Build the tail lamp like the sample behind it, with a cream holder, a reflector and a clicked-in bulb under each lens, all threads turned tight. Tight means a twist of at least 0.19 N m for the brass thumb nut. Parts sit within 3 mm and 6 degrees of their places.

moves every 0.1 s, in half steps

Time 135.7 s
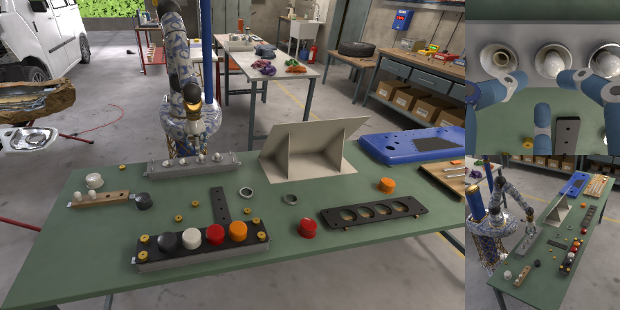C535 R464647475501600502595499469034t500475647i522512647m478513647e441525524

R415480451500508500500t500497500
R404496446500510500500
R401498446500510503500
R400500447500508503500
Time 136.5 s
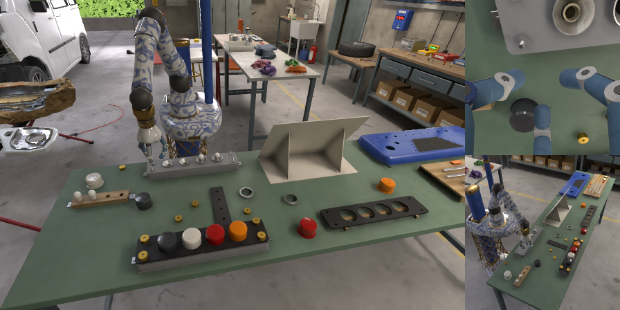C535 R423645452502600502591499458038t500473646i524513646m476514647e426531516

R403500447499508501500
R403500447497508503500
R404500446497508503500
R404500446500508503500
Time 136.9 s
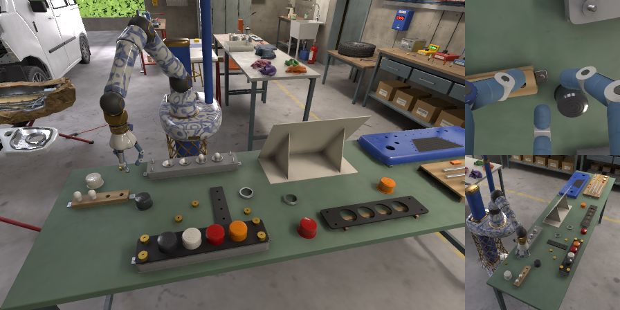C535 R403645441501600501588499452038t500473646i524513646m476514647e417538509

R404500446500508503500
R404500446499508501500
R406500447497508503500
R410500448497508503500
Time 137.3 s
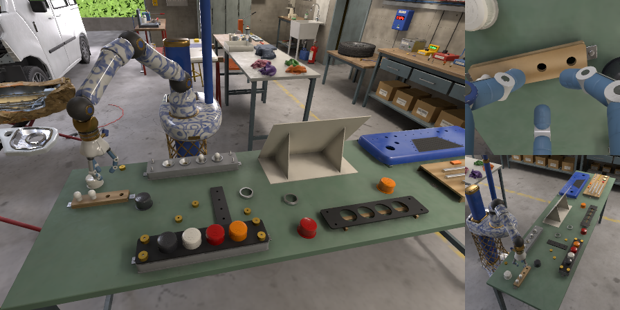C535 R382645430500600501585500447038t500473646i524513646m476514647e408549501

R418502454499506501500
R442512467499504501500
R468520481
R489514491
